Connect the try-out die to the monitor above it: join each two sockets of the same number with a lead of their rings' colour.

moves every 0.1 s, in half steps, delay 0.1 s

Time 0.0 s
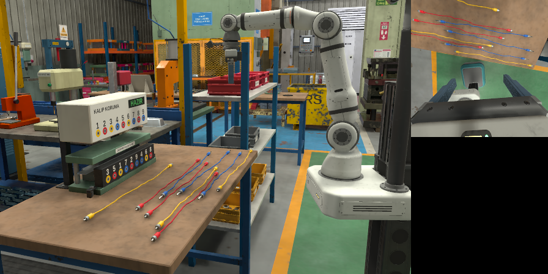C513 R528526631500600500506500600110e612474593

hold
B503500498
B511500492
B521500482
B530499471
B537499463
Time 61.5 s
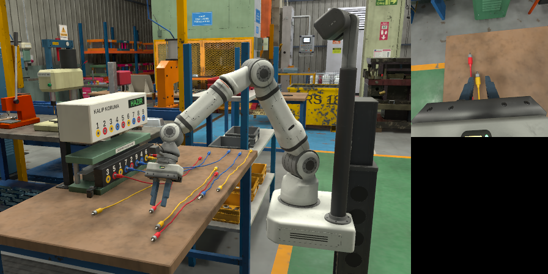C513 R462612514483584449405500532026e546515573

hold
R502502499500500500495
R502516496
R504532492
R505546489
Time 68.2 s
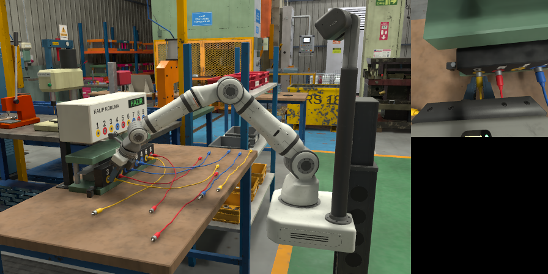C513 R408617591450585518533500594014e522531587

R491502504
R497502502
R500502500
R503502498
hold
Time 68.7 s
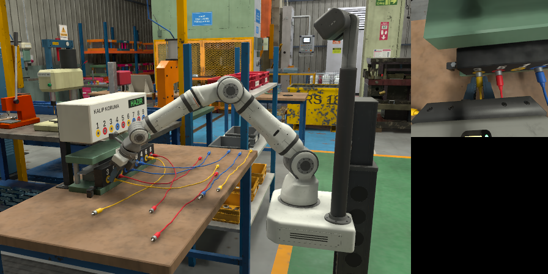C513 R408617591449584518533500595014e522530587

R504502499
hold
hold
R504502499499500498512
hold
hold
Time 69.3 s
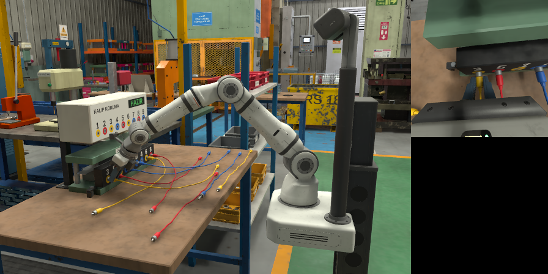C513 R408617591448584517532500595016e523530587

hold
R507490496
R519474492
R536458493500502500500
R551446497500506500500
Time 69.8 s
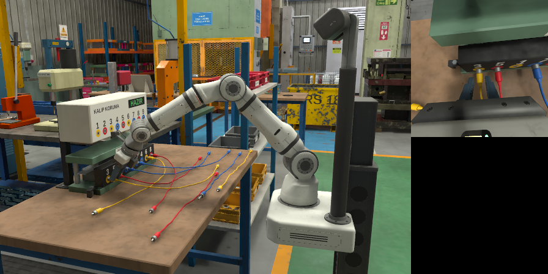C513 R411614590449584517533500595026e525528586

R564454510500516500500
R575474526500528500500
R579490539502536499500
R581494545502540499500
R581494545500540500500
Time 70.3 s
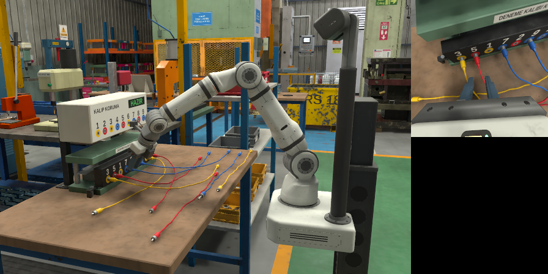C513 R427606595452584527549500587026e539517587

R583496545500540500500
R582496544501540497500
R582498544501540497500
R582502544500540500500
R584504543500540500500
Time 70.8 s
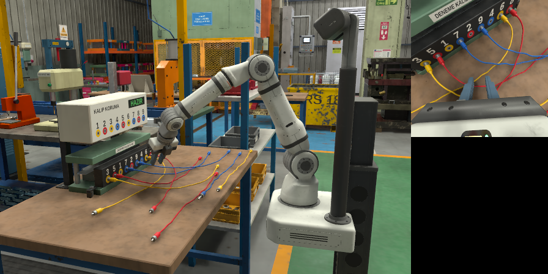C513 R449605606466584542578500563026e550510588

R583506541502540499500
R583508541501540497500
R583510541499540498500
R583510541500540500500
R582512539502540499500
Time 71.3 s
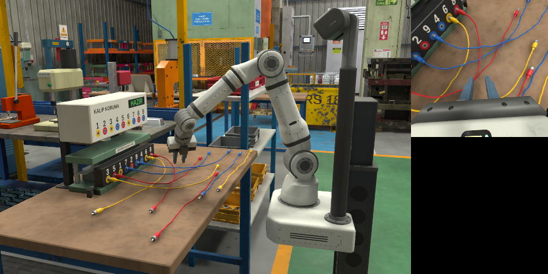C513 R472607618483584552595500531026e559507590

R583512538501540497500
R584510540500538500500
R584510540500538500500
R581510538500538500500
R577512535499538498500
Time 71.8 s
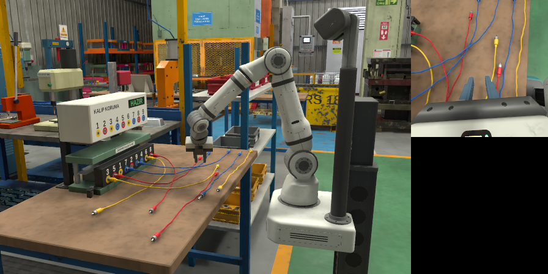C513 R494610628502584554600501495026e567504593

R566510530501532497500
R548506521502522499500
R527502511500514500500
R513500506
hold
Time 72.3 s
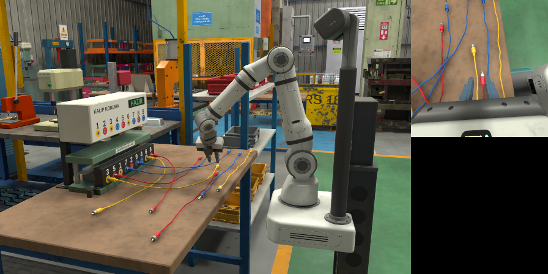C513 R510612635516584552595500470026e570504595

hold
hold
R504520502500502500495
R509542506
R510554508500502500500
R511554505500502500500
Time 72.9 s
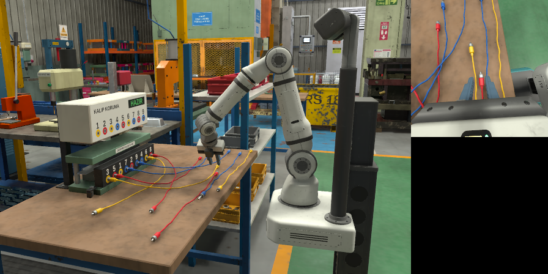C513 R511617636517584551595500469021e568504595

R507546503500502500500
R503534501
R500518500
hold
R500504500500500500479
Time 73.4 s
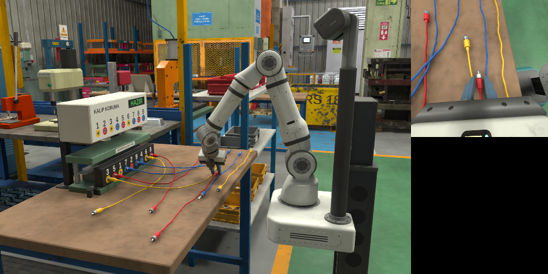C513 R512627637518584552595500467021e561506597

hold
hold
hold
hold
hold
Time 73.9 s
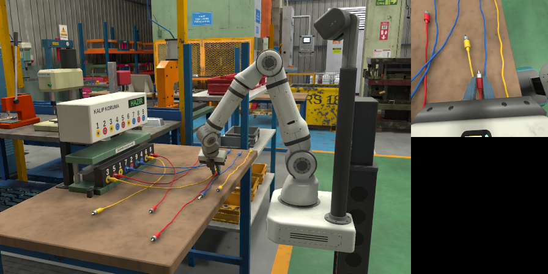C513 R512627637518584552595500467014e561506597

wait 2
R497484499
R490462499
R476444499500492500500
R461442500500480500500
R446456498500470500500
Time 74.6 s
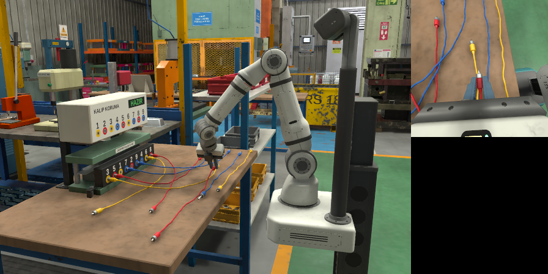C513 R508618637515584552596500471014e565505596

R438474498500464500500
R434486498500462500500
R434486498500462500500
R435484496500460500500
R435486496500460500500
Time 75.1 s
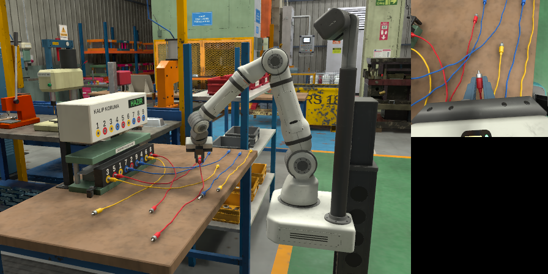C513 R492612636498584554600500504014e565505595

R435488496499460503500
R435488496499460503500
R436490495500460500500
R436492495500462500500
R435494496500462500500
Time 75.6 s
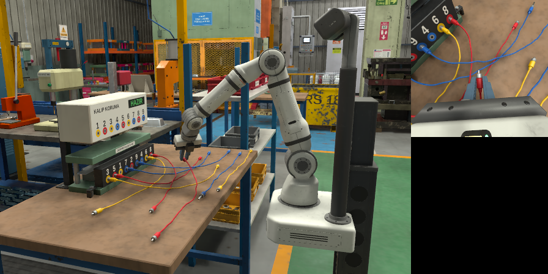C513 R476609635480584551593500537014e562506596

R436496495501462502500
R435500493498460501500
R435500493498460501500
R435502493501462502500
R437504492501462502500
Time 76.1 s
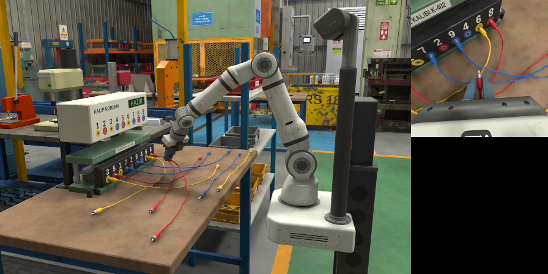C513 R457608633462584539571500570014e556508598

R437504492500460500500
R436502495498460501500
R435504493498460501500
R436508495500464500500
R440524500501474502500
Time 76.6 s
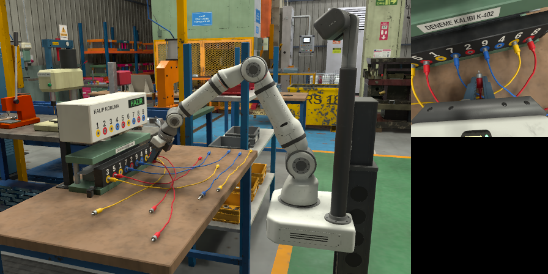C513 R439610631451584522542500591014e547512601

R447536504501484502500
R458532509500492500500
R469516511
R483506507
hold
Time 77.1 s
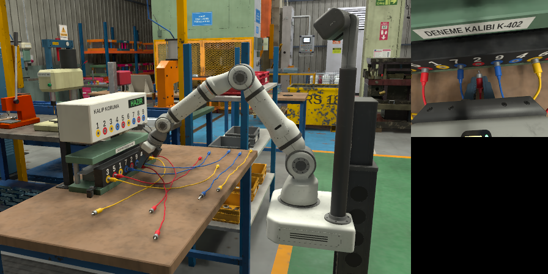C513 R428616633449584517532500595014e536520605

hold
hold
hold
R492498503
R484496506
R481498508
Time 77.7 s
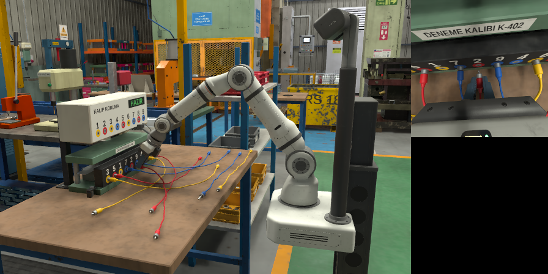C513 R427616633449584517532500595014e535520605

R483498507
R484500506
R483498507
R478500507
R475500509
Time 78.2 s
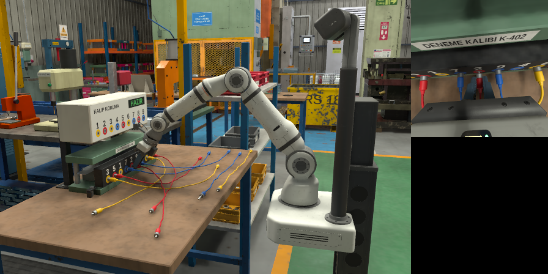C513 R423616634449585517532500595014e532523606

R477500508
hold
R492500503
R498500501
R503498501
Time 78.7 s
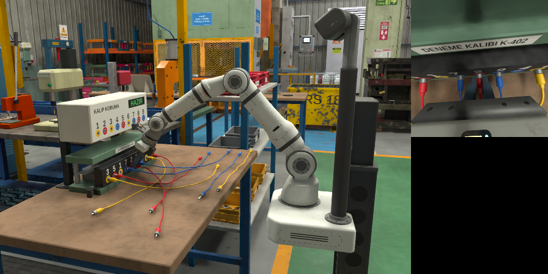C513 R422616635450585517532500595014e531523606

R506498498
hold
hold
R506498498500500500512
hold
hold
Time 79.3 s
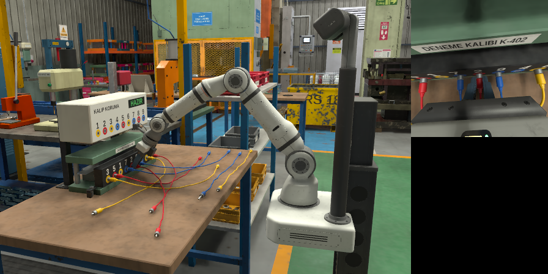C513 R422616635448584517532500595014e532523606

hold
hold
hold
R502498499
R512484497
